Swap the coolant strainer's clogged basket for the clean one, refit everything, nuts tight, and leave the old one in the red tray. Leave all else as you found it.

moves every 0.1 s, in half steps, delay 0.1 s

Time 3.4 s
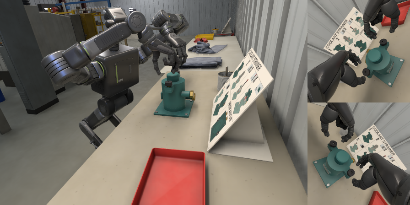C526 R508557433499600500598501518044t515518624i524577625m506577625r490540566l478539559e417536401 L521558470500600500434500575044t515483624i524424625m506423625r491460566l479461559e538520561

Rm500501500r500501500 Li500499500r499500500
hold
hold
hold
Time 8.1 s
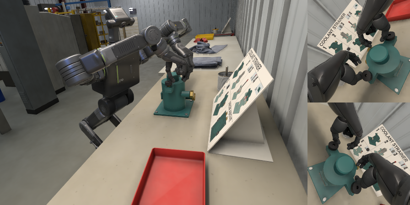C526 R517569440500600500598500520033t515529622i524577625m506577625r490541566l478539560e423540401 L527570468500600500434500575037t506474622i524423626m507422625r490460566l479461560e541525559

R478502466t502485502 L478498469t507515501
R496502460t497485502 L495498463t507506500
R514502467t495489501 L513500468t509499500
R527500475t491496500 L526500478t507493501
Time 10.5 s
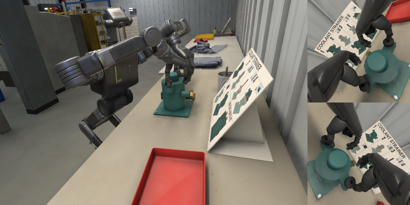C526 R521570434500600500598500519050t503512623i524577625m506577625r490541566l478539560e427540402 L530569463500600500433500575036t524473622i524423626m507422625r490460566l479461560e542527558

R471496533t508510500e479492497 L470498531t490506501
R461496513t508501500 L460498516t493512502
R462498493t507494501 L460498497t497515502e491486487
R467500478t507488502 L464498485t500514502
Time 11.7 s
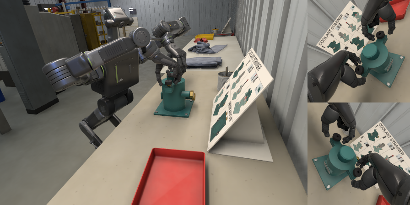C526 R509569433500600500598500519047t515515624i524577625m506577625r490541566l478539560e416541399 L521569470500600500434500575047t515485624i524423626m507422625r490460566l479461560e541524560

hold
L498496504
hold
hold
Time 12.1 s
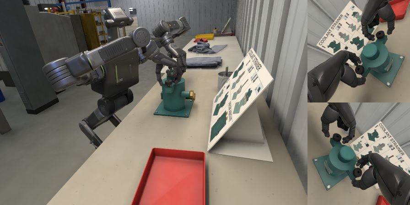C526 R509569434500600500598500520046t515516624i524577625m506577625r490541566l478539560e416541399 L521569471500600500434500575047t515484624i524423626m507422625r490460566l479461560e541524560

hold
R514498515 L507498481
R529498522 L514498462
R526498507 L513500458
R515498483 L511498465
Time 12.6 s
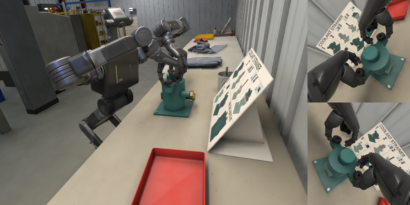C526 R512569436500600500598500520051t515511625i524577625m506577625r490541566l478539560e420540400 L523569466500600501434499575052t515489624i524423626m507422625r490460566l479461560e541525556

R517498475t500507500 L516498473t500491500
R526498478t497509500 L527498480t499488500
R534498494t497512499 L533500493t497487500
R537498509t498514499 L537500509t494488499
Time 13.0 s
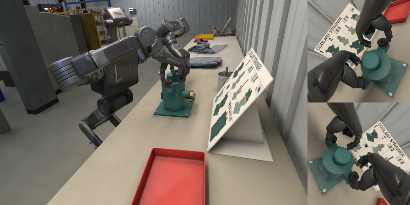C526 R515569431500600500598500519054t514508625i524577625m506577625r490541566l478539560e423541400 L525569460500600500434500575049t520487625i524423626m507422625r490460566l479461560e541526553

R529496526t502515499 L531498525t492492499
R517494537t506513499 L517498537t491497499e506502532
R497494540t508509500 L496496538t495502500e502496529
R481496534t508502501 L480496532t498505501e500494522
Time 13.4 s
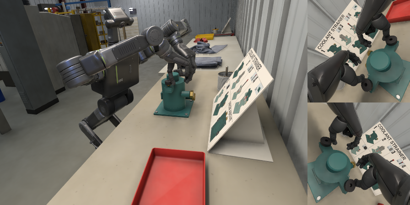C526 R521569436500600500598500520038t512524623i524577625m506577625r490541566l478539560e427540402 L531569464500600500434500575038t512475623i524423626m507422625r490460566l479461560e542526559

R470498517t504497501e482492498 L470498520t500506501
R467498505t501493501 L468500506t502506501
R470498491t498491501 L468498492t504505500
R473500480t496489501 L471498485t506501500
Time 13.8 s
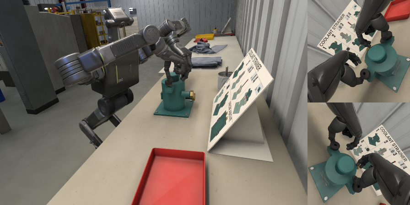C526 R516569440500600500598500520036t519526624i524577625m506577625r490541566l478539560e423539401 L526569468500600500434500575047t508485624i524423626m507422625r490460566l479461560e541525559

R482500469t494488501 L477498501t508498500
R495500463t493492500 L482498524t507495500
R514500470t493499499 L490498525
R527500483t495504499 Lt500499500
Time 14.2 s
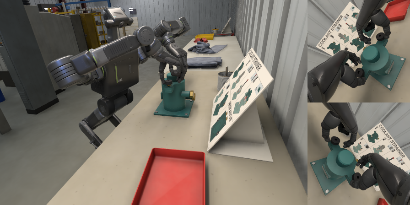C526 R513569433500600500598500519052t515509625i524577625m506577625r490541566l478539560e420541400 L521569469500600500434500575047t516484624i524423626m507422625r490460566l479461560e541524560

R532498498t498505500
R531498511t501507500
R522496524t504507500 Lt499500500
R513498532t507506500
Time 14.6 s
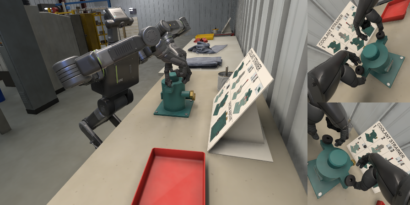C526 R520569432500600500598500520049t508513624i524577625m506577625r490541566l478539560e426540401 L521569470500600500434500575047t516484624i524423626m507422625r490460566l479461560e541524560

R499498536
R485500536t509501501
R472500523t509496501
R464500507t506493501
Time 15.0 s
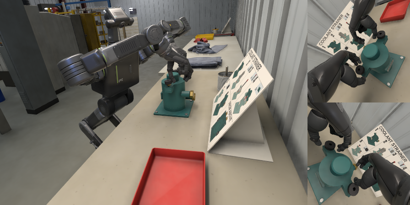C526 R520569439500600500598500520039t515523623i524577625m506577625r490541566l478539560e426539402 L522569471500600500434500575047t515484624i524423626m507422625r490460566l479461560e541524560

R466498491t502493501
R471498481t499494501 L500498500
R468498476e467502493
R465498475t496498500
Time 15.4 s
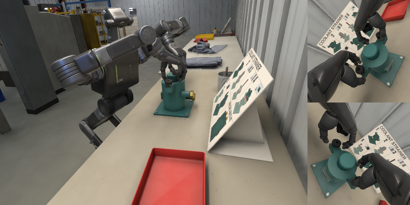C526 R513569437500600500598500519048t521514625i524577625m506577625r490541566l478539560e419540400 L521569470500600500434500575047t515484624i524423626m507422625r490460566l479461560e541524560

R474496486t495500500
R487496494t497502500
R497498502
hold
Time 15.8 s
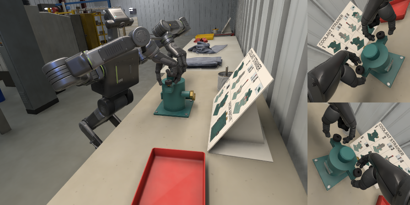C526 R509569434500600500598500519047t516515625i524577625m506577625r490541566l478539560e415541399 L521569470500600500434500575047t515484624i524423626m507422625r490460566l479461560e541524560

hold
hold
Rt499503500i500498501m500497500 Lt500498500i500503499m500502500
Rt499506500i500496501m500495500 Lt500495500i500506499m500504500
Ri500495500m500495500 Li500505500m500504500
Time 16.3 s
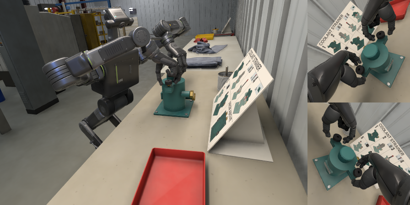C526 R509569434500600500598500519044t515517625i524576626m506576625r490541566l478539560e416541399 L521569470500600500434500575044t515483624i524424625m507423625r490460566l479461560e541524560

Rt500505500i500493500m500495500 Lt500496500i500504500m500504500
Rt500505500i500494500m500495500 Lt500497500i500503500m500504500
Rt500506500i500494500m500495500 Lt500497500i500504500m500504500
Rt500506500i500493500m500495500 Lt500496500i500504500m500504500
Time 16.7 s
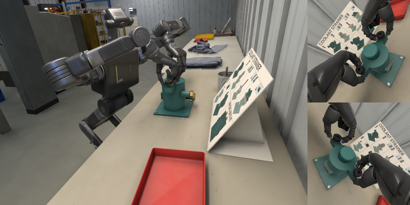C526 R509569434500600500598500520030t515524625i524568626m506569625r490541566l478539560e416541399 L521569470500600500434500575034t515478624i524430625m507429625r490460566l479461560e541524560

Rt500502500i500493500m500495500 Lt500496500i500504500m500504500
Rt501505498i499497499m500498499 Lt500496500i500504500m500504500
Rt501512497i499496498m500497498r500500498l501500498 Lt500499500i500499500m500504500
Rt502517495i499494497m500495497r500500497l501500497 Lt500496499i500501499m499501499l500500499
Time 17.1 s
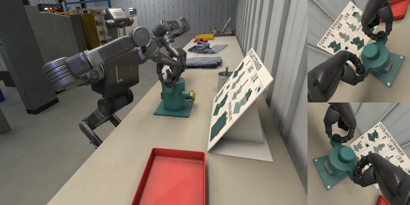C526 R509569434500600500598500520026t515525625i524565626m506567626r490541566l478539560e416541399 L521569470500600500434500575027t516475624i524433625m507432625r490460566l479461560e541524560

Ri499493498m500494498r500500497 Lt500490498i499504499m499503499r500500497l501500497
R499496503i499492498m500493498r500500497l501500497 L498496501t500488497i499505499m500504498
R499484503r500500497 L498484501i499505499m500505498r500500497l501500497
R498470501r500500497l500500498 L499472503t501489498i499506499m500507498r500500497l501500497
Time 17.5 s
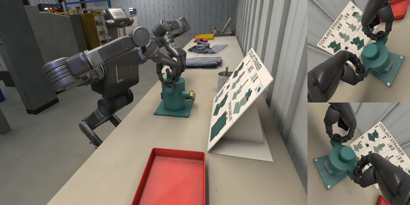C526 R509569434500600500598500519024t515527624i524566626m506567625r490540562l479539556e416541399 L521569470500600500434500575025t515473624i524433625m506432625r490460563l479461557e541524560

R498460501r500500497l500500498 L499460503i499507499
R499458503 L499458503t501489497r500500497l500500498
R499470503r500501497l500501498 L497470502t501488497r500499497l500500498
Lt501487496l500499498e497492502
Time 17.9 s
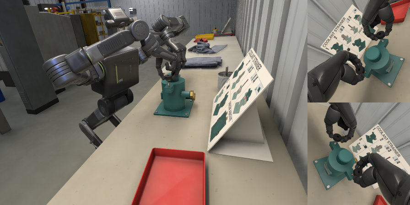C526 R509561434500600500598500520024t515527624i524566626m506567625r490540559l479539554e417538400 L521561470500600500434500575025t515473624i523434625m506433625r490461560l479461554e539522560

Lr500499498l500499498
Rr499501499l500501498 Lr500499498l500499498
hold
hold
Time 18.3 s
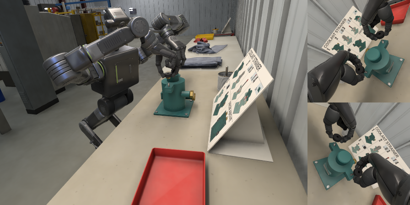C526 R509561434500600500598500520024t515527624i524566626m506567625r490542557l478541551e417538400 L521561470500600500434500575025t515473624i523434626m506433625r490459557l478459552e539521561

R486498500500504500500r500501499l500501500 L497496507500506500500r500499499l500499499
R471500495500510500500 L494496513500512500500
R444502486500520500500 L490498521500520500500
R421504482500528500500 L484500527500528500500i499507498r499498499
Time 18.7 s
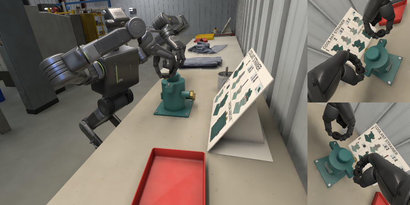C526 R503561432500600500599500513024t515527624i524566626m506567625r490542556l478542551e411538399 L520561472500600500440500580025t515473624i523434626m506433625r490458556l478458551e540522563

R405512478500534500500 L482502531500534500500
R407524477498534501500 L483502532500536500500
R426554481498526501500e421530499 L483504532498538501500
R452580488501518502500e440538499 L483504532498538501500
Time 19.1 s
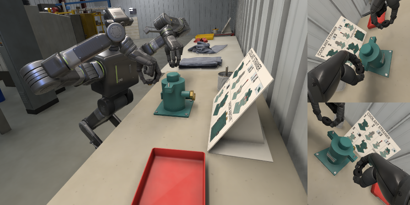C526 R485567427501600500600499490024t515527624i524566626m506567625r490542556l478542551e393543398 L517562478500600500462500592025t515473624i523434625m506433625r490457555l478458551e543528571

R476600496e458538498 L484504534500538500500
R493608500 L482504535500538500500
R499608503 L482508535500538500500e507526536
R499606503 L481514534501536502500e506526532
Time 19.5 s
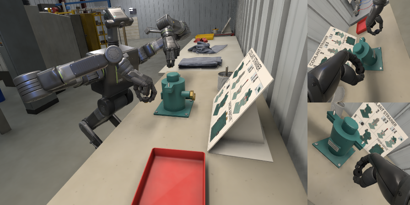C526 R483589426500600501599500487024t515527624i524566626m506567625r490542556l478542551e387551397 L513563485500600500488501599025t515473624i523434625m506433625r490457555l478458551e545534578

R498594504 L481530534501536502500e507532529
R499576503 L481544534500538500500
R499552503 L481556534500538500500
R498534501 L482566535500536500500
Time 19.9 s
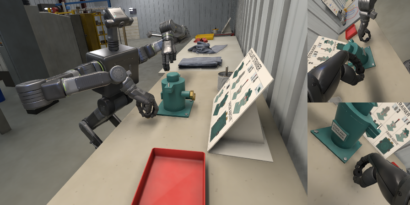C526 R482606427499600501599501487024t515527624i524566626m506567625r490542556l478542551e386557397 L509572491500600500515500599025t515473624i523434625m506433625r490457555l478458551e546541584

R498514501 L483578532501534502500
L485590529501532502500
L489600519500522500500e504552521
L495600510500512500500e503546515
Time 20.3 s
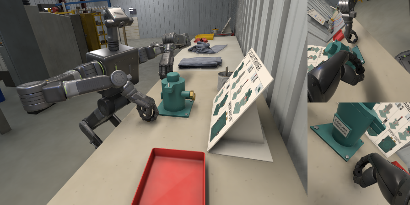C526 R482608427500600500599500487024t515527624i524566626m506567625r490542556l478542551e386558397 L507590497500600500535500594025t515473624i523434625m506433625r490457555l478458551e548553589

L496588505e503540508
L498572504e502534506
L499550503e500524504
L498532501e501516502
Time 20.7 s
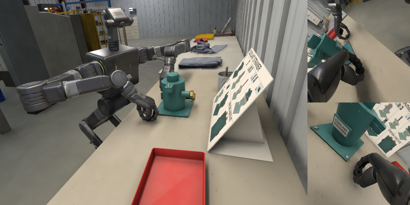C526 R482608427500600500599500487024t515527624i524566626m506567625r490542556l478542551e386558397 L506606497500600501537500593025t515473624i523434625m506433625r490457555l478458551e548560590

L498514501t502487497e500506500
hold
hold
hold
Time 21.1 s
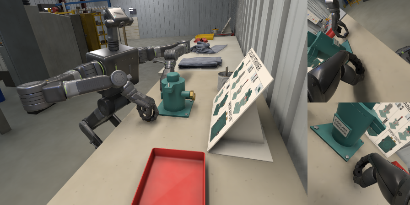C526 R482608427500600500599500487024t515527624i524566626m506567625r490542556l478542551e386557397 L506608497500600500537500593025t515473624i523434625m506433625r490457555l478458551e548561590

Rt501507499i499496499m500496499 Lt501494499i500503499m500503499
Rt500499500i500500501m500499500 Lt499500500i500501500m500501500
Ri500501500m500501500 Lt500501500i500499500m500499500
Rt500499500i500502500m500502500 Lt500501500i500498500m500498500
Rt500499500i500502500m500503500 Lt500501500i500497500m500497500
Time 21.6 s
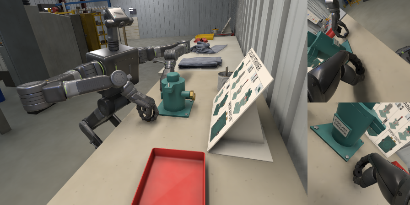C526 R482608427500600500599500487028t515525624i524567626m506568625r490542556l478542551e386557397 L506608497500600500537500593028t515476624i524433625m506432625r490457555l478458551e548561590

Rt500498500i500503500m500503500 Lt500502500i500497500m500497500
Rt500492500i500509500m500508500r500500503l501498502 Lt500508500i500491500m500492500r500502504l500501503
Rt500491500i500510499m500508500r500499504l500499503 Lt500514500i500486500m500487500
Rr500497504l501498505 Lt500517500i500483500m500484500r500502507l501502506
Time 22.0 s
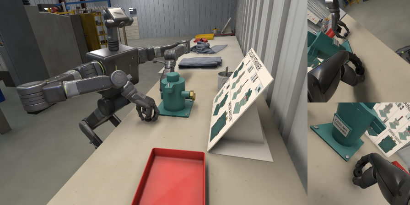C526 R482608427500600500599500487042t515518624i524575626m506576625r490542559l478541553e386558397 L506608497500600501537500593045t514483624i524423625m506423625r490459559l478459553e548561590

Ri499503500r500499505l500499504 Lt500514500i500486500m500487500r500500504
Rr500499505 Lm500492500r500500504l500500503
Rr500500504l500500502 Li500497500l500500502
Lr500500502
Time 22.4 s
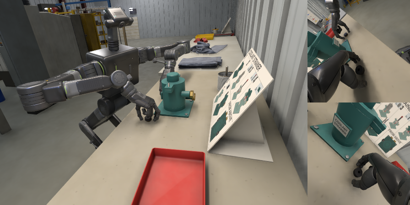C526 R482608427500600500599500487048t515515624i523578626m506578626r490540565l478540557e386557397 L506608497500600501537500593072t514497624i524410626m506410625r490459564l478460558e548561590

Rl501500502 Lr500500502
Rr500500501 Ll501500501
Lr500501501
L498496501
hold
R498484501 L498486501
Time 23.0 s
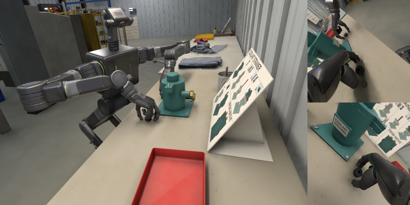C526 R482608427500600500599500487048t515515624i523578626m506578626r490540566l479540559e386557397 L506608497500600500537500593072t514497624i524410626m506410625r490460566l479461559e548561590

R498464501 L499468503
R501436497 L499440503
R503410491499502498500 L500412500
R504394481 L501398494500496500500
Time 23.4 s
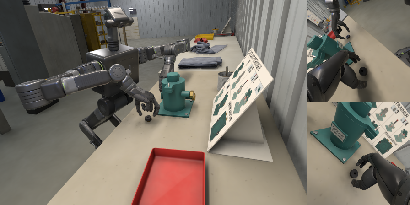C526 R483597425500600500599500486048t515515624i523578626m506578626r490540566l479540559e386554397 L506597497500600500537500593072t514497624i524410626m506410625r490460566l479461559e548556590

R506388472500502500500 L502396484500488500500e498442482
R505388468501502502500 L503408472500478500500e499444469
R507386467498504501500 L507424460500468500500e499444458
R507390467e519460504 L507440452500462500500
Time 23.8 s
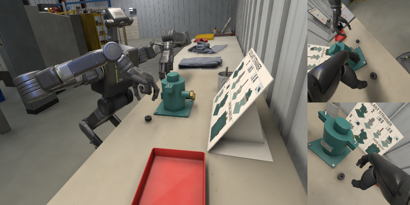C526 R484574419500600500599500484048t515515624i523578626m506578626r490540566l479540559e389547398 L508578492500600500523500597072t514497624i524410626m506410625r490460566l479461559e547545584

R505394468500504500500e523458506 L509444451500462500500
R503404472e522460508 L509446451499462498500
R501428480 L507448452499462498500
R502454489 L506450451499460498500
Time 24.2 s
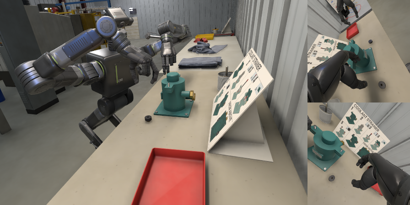C526 R485555413500600500598500482048t515515624i523578626m506578626r490540566l479540559e392540399 L510567481500600500496500600072t514497624i524410626m506410625r490460566l479461559e546534574

R502478496 L508452450500460500500
L509462451500462500500
L509472451499462498500
L507480452499462498500
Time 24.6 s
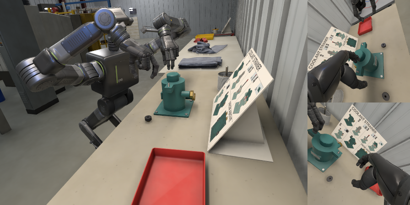C526 R486553412500600500598500482048t515515624i523578626m506578626r490540566l479540559e394539399 L511559470500600501469499595072t514497624i524410626m506410625r490460566l479461559e542525562

L509488451499460498500
L509492451499460498500e469464444
L509494451499462498500
L508494454497464499500
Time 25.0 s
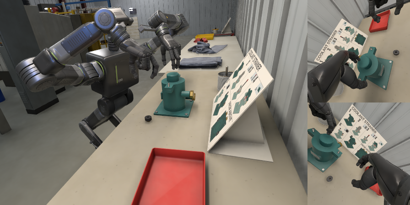C526 R486553412500600500598500482048t515515624i523578626m506578626r490540566l479540559e394539399 L513558460500600501444500583072t514497624i524410626m506410625r490460566l479461559e536518551

L508498457498466501500
L507516467500472500500
L504542481499482498500
L501556494499492498500
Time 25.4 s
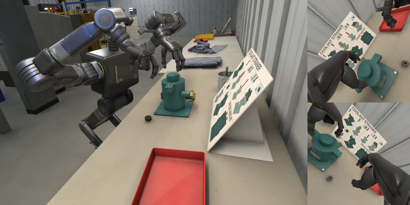C526 R486553412500600500598500482048t515515624i523578626m506578626r490540566l479540559e394539399 L515561452500600500429500570072t514497624i524410626m506410625r490460566l479461559e532517542

L501550502
L499530503500500500500e502506496
L499512503
hold
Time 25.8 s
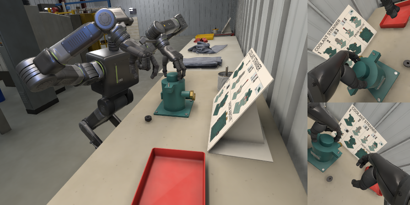C526 R486553412500600500598500482048t515515624i523578626m506578626r490540566l479540559e394539399 L515569452500600500428500569072t514497624i524410626m506410625r490460566l479461559e533519541

hold
hold
R499498503
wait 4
Lt501495500i500504500m500505500
hold
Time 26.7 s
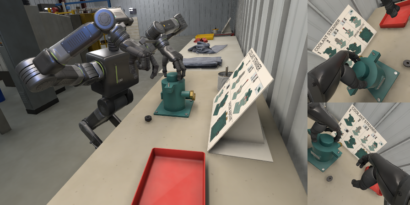C526 R485553412500600500598500482048t515515624i523578626m506578626r490540566l479540559e394539399 L515569452500600500428500569072t514497624i524410626m506410625r490460566l479461559e533519541

Lt500495500i500504500m500505500
Lt500495500i500505500m500505500
Lt500495500m500505500
Lt500495500i500505500m500505500
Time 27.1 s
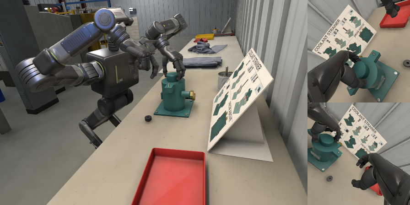C526 R485553412500600500598500482048t515515624i523578626m506578626r490540566l479540559e394539399 L515569452500600500428500569059t515490624i524416626m506417625r490460566l479461559e533519541

Lt500496500i500505500m500505500
Lt500496500i500505500m500501500
L500498504t500499500i500501500
Lt500489499i499504499m500506498r500500499l500500499
Lt501478497i499510499m500511498r500500497l500500497
Lt502471494i499514498m500515496
